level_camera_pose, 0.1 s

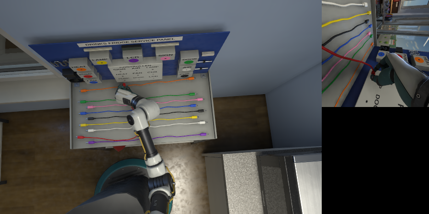R -171 1179 300, -10 64 77, -99 -2 -11, 1, tips 15 36 124, 16 59 126, 6 45 63, -10 43 56, -22 42 51. Base. Camera 1270, 0 98 18, 100 0 0
R457795325490564577401498489001t500500500i500500500m500500500r500500500l500500500 B500500500

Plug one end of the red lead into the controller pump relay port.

R458795325490564576401498489000t502513496i502487496r500500499
